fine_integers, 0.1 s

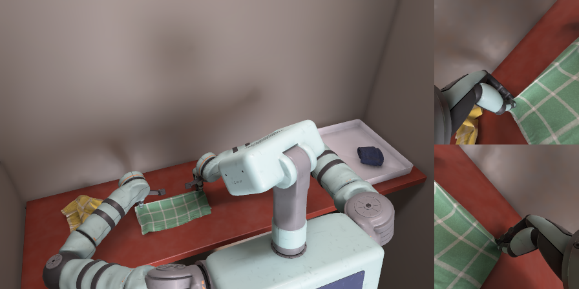R 577 28 30, -1 0 -100, 100 0 -1, 0, tips 13 31 104, 20 36 104, 6 38 106. L 579 237 31, -1 0 -100, -100 0 1, 0, tips 11 -29 104, 15 -39 104, 5 -39 104. Base. Camera -274 274 947, 73 -27 -63, -35 -94 -1
57748,2811,2974,-22205,-22179,127,0,1283,3128,10407,2031,3649,10357,619,3822,10575,57874,23749,3115,22177,-22167,-51,0,1137,-2867,10391,1469,-3930,10423,450,-3871,10448,0,0,0

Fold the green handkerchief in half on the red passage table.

59882,2803,1893,-22212,-22202,2,40,1450,4723,9778,1579,2906,10010,375,3288,10188,60128,23788,1912,22225,-22211,25,34,1410,-4454,9843,1634,-2991,9977,386,-3573,10280,0,11,3
